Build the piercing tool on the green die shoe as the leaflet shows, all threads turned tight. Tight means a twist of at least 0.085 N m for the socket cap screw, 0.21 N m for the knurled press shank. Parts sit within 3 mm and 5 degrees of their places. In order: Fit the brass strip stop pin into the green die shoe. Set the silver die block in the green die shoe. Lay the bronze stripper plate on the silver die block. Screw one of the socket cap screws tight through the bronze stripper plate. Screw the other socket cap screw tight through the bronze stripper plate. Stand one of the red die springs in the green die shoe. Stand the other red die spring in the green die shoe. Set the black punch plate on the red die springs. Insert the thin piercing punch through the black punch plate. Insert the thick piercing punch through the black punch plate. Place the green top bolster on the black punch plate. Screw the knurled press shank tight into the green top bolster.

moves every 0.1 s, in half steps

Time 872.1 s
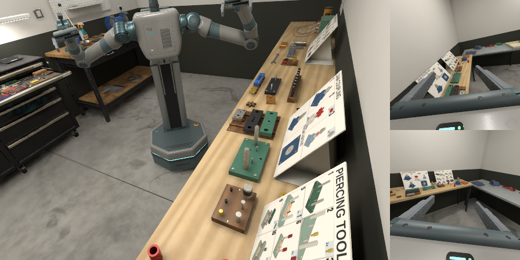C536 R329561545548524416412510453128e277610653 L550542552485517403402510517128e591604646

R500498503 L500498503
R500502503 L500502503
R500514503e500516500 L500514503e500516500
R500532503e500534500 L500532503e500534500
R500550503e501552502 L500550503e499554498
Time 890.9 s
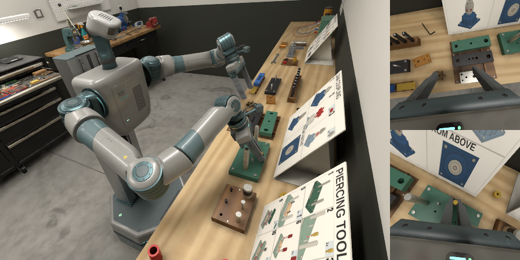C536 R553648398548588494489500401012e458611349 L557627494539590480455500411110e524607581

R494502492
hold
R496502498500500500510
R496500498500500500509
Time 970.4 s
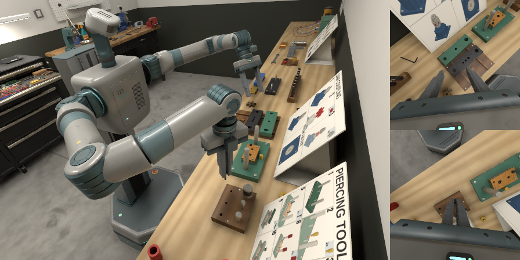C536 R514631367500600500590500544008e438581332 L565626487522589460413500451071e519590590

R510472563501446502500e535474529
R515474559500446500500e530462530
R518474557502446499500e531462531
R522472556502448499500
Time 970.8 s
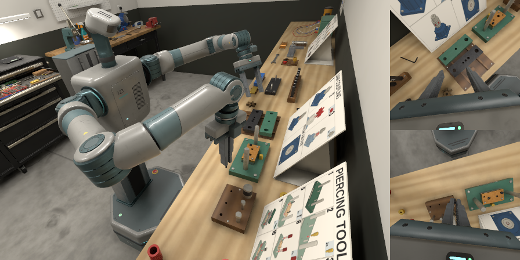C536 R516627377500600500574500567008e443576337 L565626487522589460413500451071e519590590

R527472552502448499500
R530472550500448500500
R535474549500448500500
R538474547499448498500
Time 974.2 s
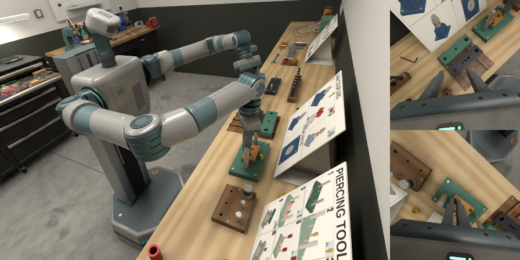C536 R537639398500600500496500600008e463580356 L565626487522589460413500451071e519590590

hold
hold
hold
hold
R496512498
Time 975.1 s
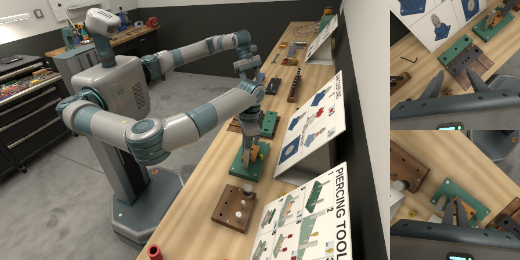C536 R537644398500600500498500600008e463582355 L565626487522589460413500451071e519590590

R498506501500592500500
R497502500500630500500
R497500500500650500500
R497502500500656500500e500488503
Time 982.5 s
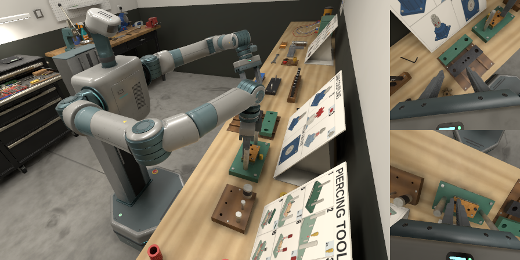C536 R537644398500600500532500595008e463582356 L565626487522589460413500451071e519590590

R497500500500644500500
R497500500500650500500
R497500500500654500500e500488503
R497500500500654500500
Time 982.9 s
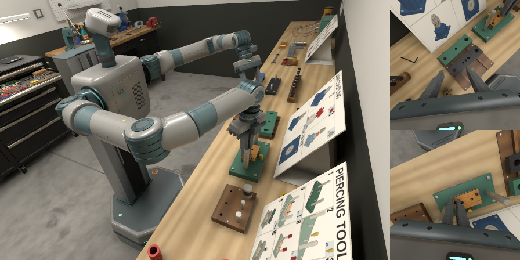C536 R537644398500600500588500547008e463581355 L565626487522589460413500451071e519590590

R497500500500656500500
R497500500500656500500
R497500500500656500500
R497500500500654500500
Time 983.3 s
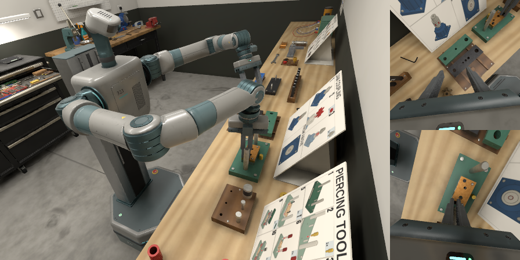C536 R537644398500600500595500469008e463579356 L565626487522589460413500451071e519590590

R497500500500654500500
R497500500500654500500
R497500500500654500500
R497500500501656502500
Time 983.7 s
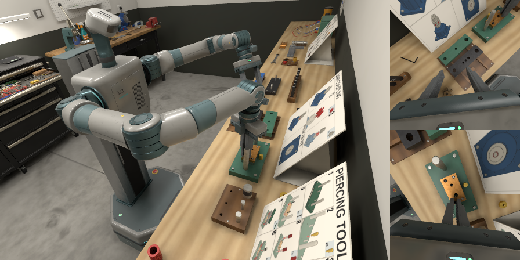C536 R537644398500600500544500410008e463578356 L565626487522589460413500451071e519590590

R497500500501656502500e503486508
R497500500501656502500
R497500500500654500500
R497500500500654500500
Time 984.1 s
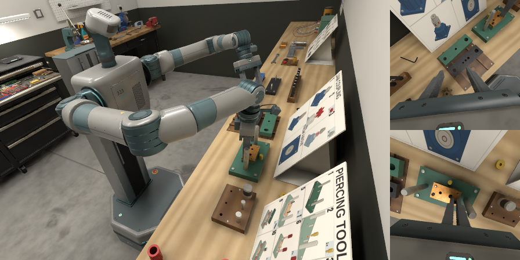C536 R537644398500600501465501406008e462575356 L565626487522589460413500451071e519590590

R497500500498654501500
R497500500498656501500
R497500500500656500500
R497500500500656500500
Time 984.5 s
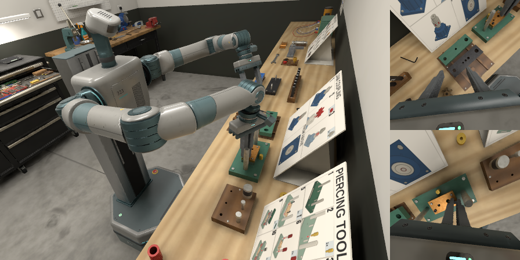C536 R537644398500600500408500460008e462573357 L565626487522589460413500451071e519590590

R497500500500654500500
R497500500500654500500e503480510
R497500500500648500500
R497500500500610500500
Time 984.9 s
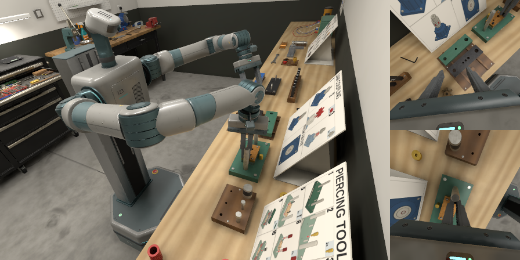C536 R537644398500600500407500538008e462570357 L565626487522589460413500451071e519590590

R497500500500566500500
hold
hold
hold
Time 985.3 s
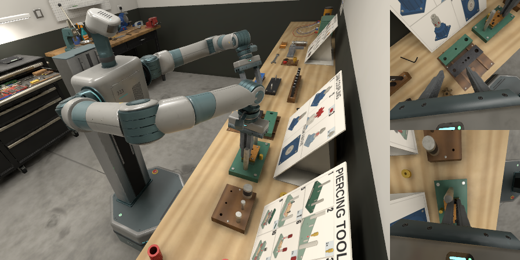C536 R537644398500600500422500563008e462568358 L565626487522589460413500451071e519590590

hold
R497498500500500500510
R497498500500500500507
R497498500
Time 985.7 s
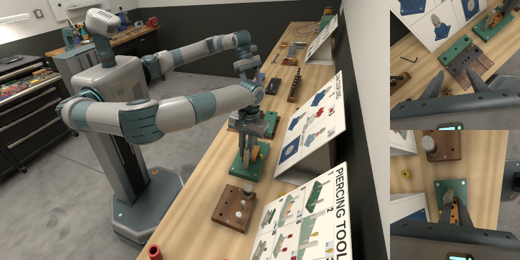C536 R537644398500600500422500563015e462568358 L565626487522589460413500451071e519590590

hold
R497498500502492499500
R497498500502456499500
R497498500502412499500
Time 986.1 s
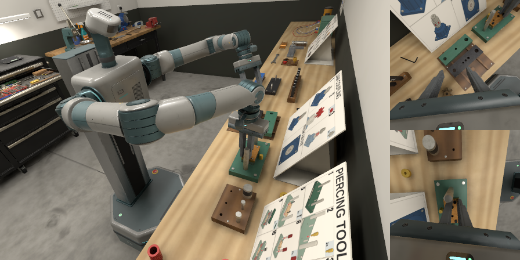C536 R537644398500600500420500559015e462569358 L565626487522589460413500451071e519590590

R497498500500376500500
R497498500500356500500
R498498497500348500500
R499496498500346500500
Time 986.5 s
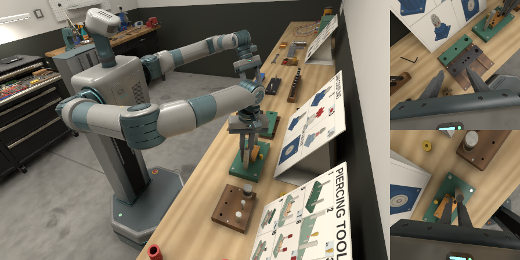C536 R537644398500600500400500496015e462572357 L565626487522589460413500451071e519590590

R496498498502346499500
R497498500502346499500
R497498500502346499500
R497498500500344497500
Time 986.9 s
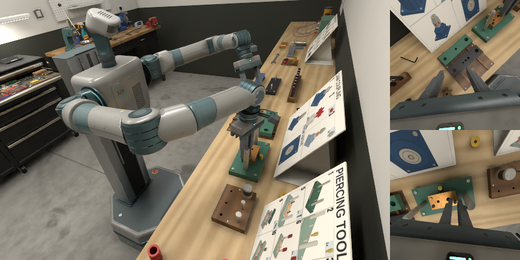C536 R537644398500600501433500426015e462575356 L565626487522589460413500451071e519590590

R497498500499344498500
R497498500500344497500e503510500
R497498500500346500500
R497498500500346500500
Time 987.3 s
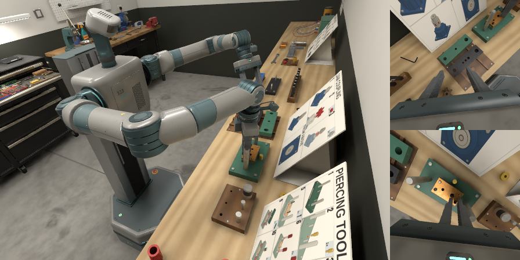C536 R537644398500600500508500400015e462577356 L565626487522589460413500451071e519590590

R497498500500346500500
R497498500502344499500
R497498500502344499500
R497498500502344499500
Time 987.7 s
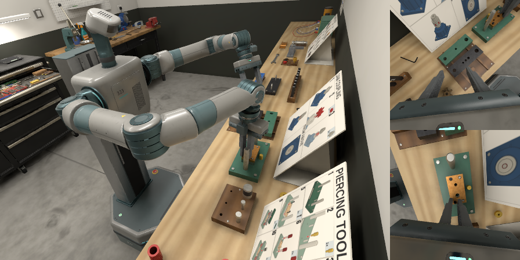C536 R537644398500600500577500437015e463579356 L565626487522589460413500451071e519590590

R497498500500346500500
R497498500500346500500
R497498500500346500500
R497498500502344499500
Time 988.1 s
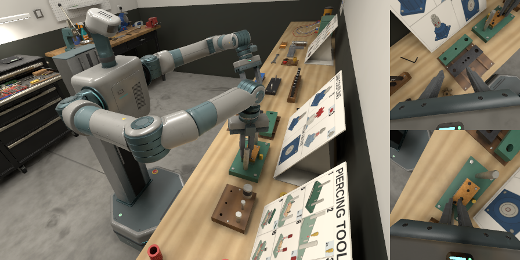C536 R537644398500600500599500511015e463581356 L565626487522589460413500451071e519590590

R497498500502344499500
R496500498502344499500
R496498498499346498500
R497498500499352498500
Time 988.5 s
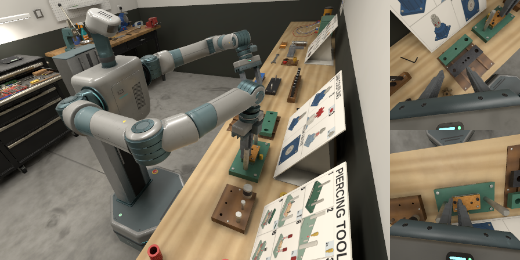C536 R537644398500600501560500580015e463583355 L565626487522589460413500451071e519590590

R497498500499390498500e502502503
R497498500500434500500
R497498500500470500500
R497498500500490500485
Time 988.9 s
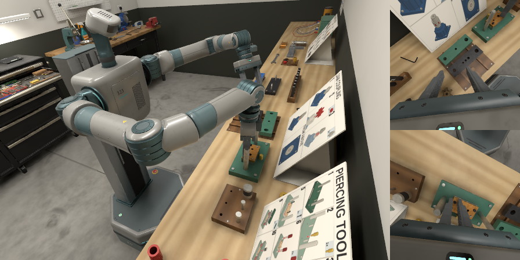C536 R537644398500600500517500598015e463583355 L565626487522589460413500451071e519590590

hold
hold
hold
R497498500500506500500
R497498500500544500500
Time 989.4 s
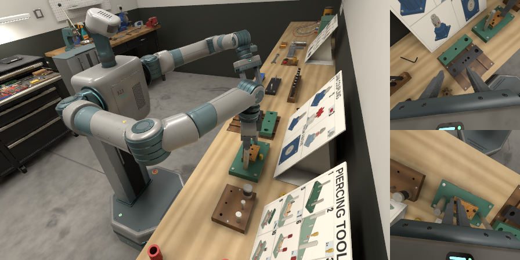C536 R537644398500600500516500599008e463582355 L565626487522589460413500451071e519590590

R497498500500588500500
R497498500500626500500
R497498500500644500500
R497498500500650500500
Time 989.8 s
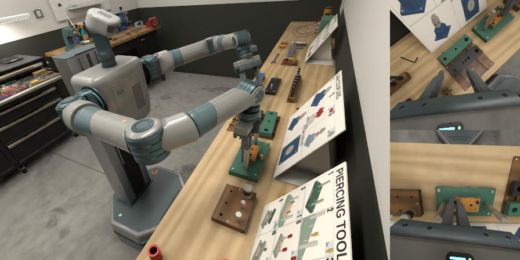C536 R537644398500600500563500577008e463582355 L565626487522589460413500451071e519590590

R497498500500654500500
R497498500500654500500e505490506
R497498500500654500500
R497498500500654500500
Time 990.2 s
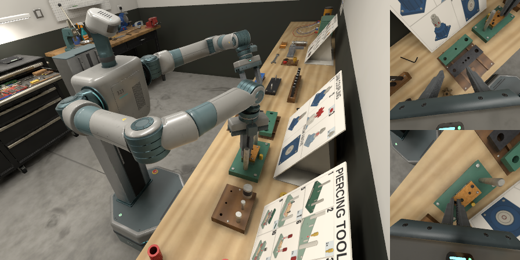C536 R537644398500600500600500509008e463581355 L565626487522589460413500451071e519590590

R497498500500656500500
R497498500500656500500
R496498498500656500500
R496498498500654500500e502486506
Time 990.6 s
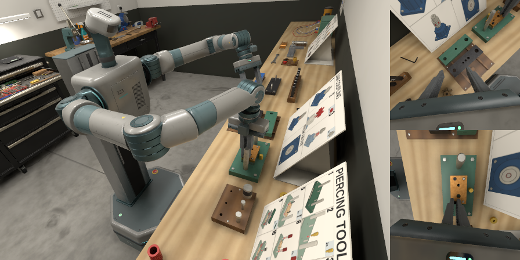C536 R537644398500600500575500434008e463579356 L565626487522589460413500451071e519590590

R496498498500654500500
R496498498501654502500
R496498498501656502500
R497498500501656502500
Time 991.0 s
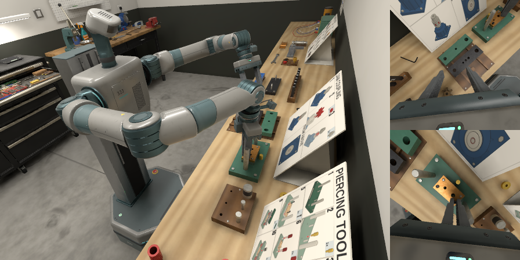C536 R537644398500600501505501400008e462577356 L565626487522589460413500451071e519590590

R497498500500656500500
R496498501498654501500
R496498501498654501500
R496498501498654501500
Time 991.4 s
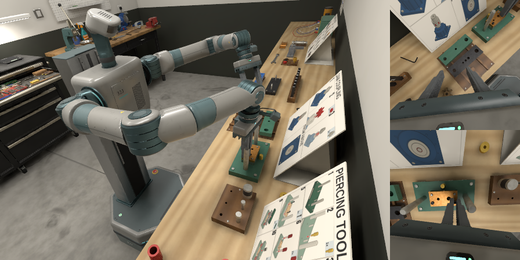C536 R537644398500600500431500427008e462575356 L565626487522589460413500451071e519590590

R496498501500656500500e504482509
R496498501500656500500
R496498501501656502500
R497498500501654502500
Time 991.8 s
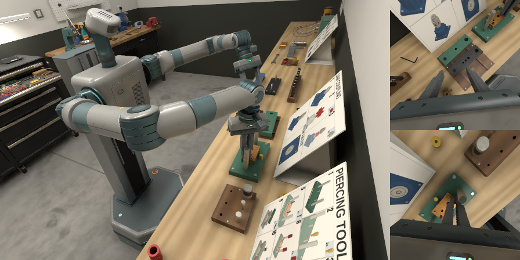C536 R537644398500600500400500500008e462572357 L565626487522589460413500451071e519590590

R497498500501648502500
R497498500500610500500
R497498500500566500500
R497498500500530500500
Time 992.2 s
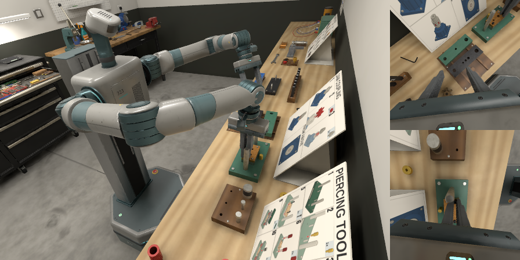C536 R537644398500600500420500559008e462569357 L565626487522589460413500451071e519590590

hold
hold
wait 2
R497498500500500500510
R497498500500500500507
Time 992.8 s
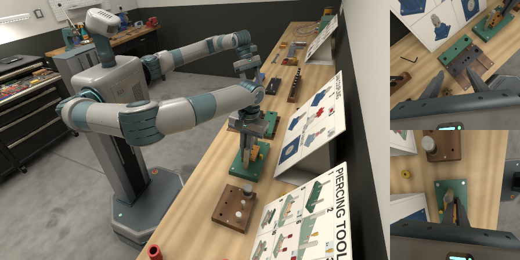C536 R537644398500600500423500563008e462569357 L565626487522589460413500451071e519590590

hold
hold
hold
hold
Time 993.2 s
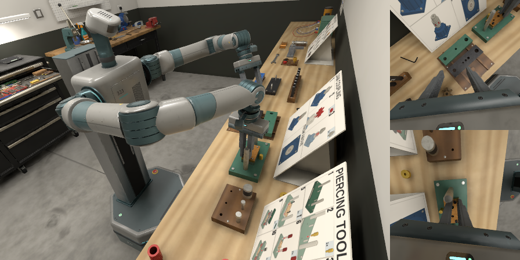C536 R537644398500600500423500563015e462569358 L565626487522589460413500451071e519590590

R497498500500492500500
R497498500500454500500
R497498500502412499500
R497498500502376499500
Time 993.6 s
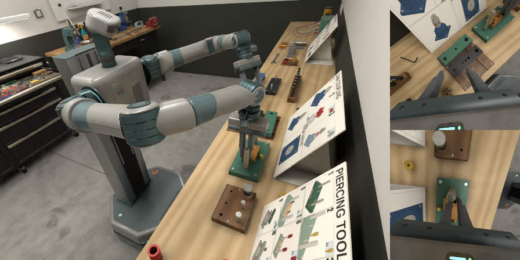C536 R537644398500600500409499542015e462570357 L565626487522589460413500451071e519590590

R496498498502356499500
R497498500500348500500
R497498500499346498500e507516502
R497498500499346498500
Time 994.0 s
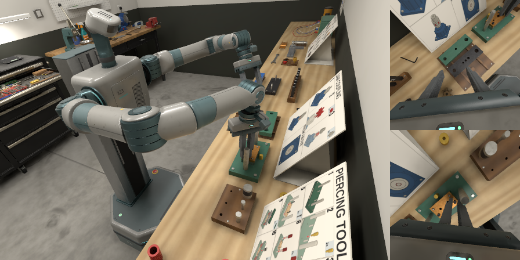C536 R537644398500600500406500466015e462573357 L565626487522589460413500451071e519590590

R497498500500346497500
R497498500502346499500
R499498498502346499500
R499498498500344500500
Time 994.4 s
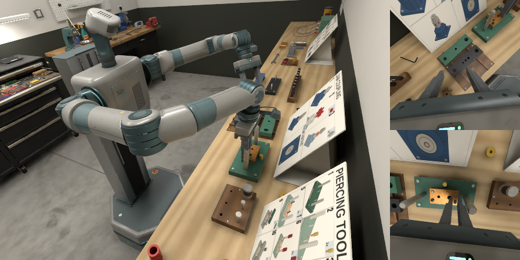C536 R537644398500600500458500409015e462575356 L565626487522589460413500451071e519590590

R497498500500344500500
R497498500500344500500
R497498500502346499500
R497498500502346499500
